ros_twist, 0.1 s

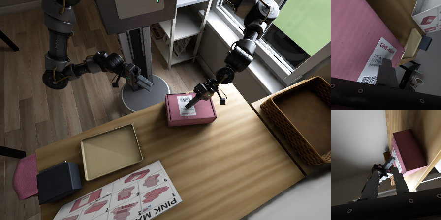R 407 -87 140, 83 54 -14, -12 -8 -99, 30. L 552 53 89, 9 -76 -64, 7 -64 77, 0. Base. Camera 796 -209 720, -38 22 -90, 42 91 4

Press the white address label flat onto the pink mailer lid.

right_twist: {linear: {x: -0.003, y: -0.027, z: 0.001}, angular: {x: -0.01, y: 0.00, z: 0.04}}
right_gripper: {position: 0.030}
left_twist: {linear: {x: -0.081, y: 0.025, z: -0.015}, angular: {x: 0.00, y: 0.00, z: 0.00}}
left_gripper: {position: 0.000}
cmd_vel: {linear: {x: 0.000, y: 0.000}, angular: {z: 0.00}}
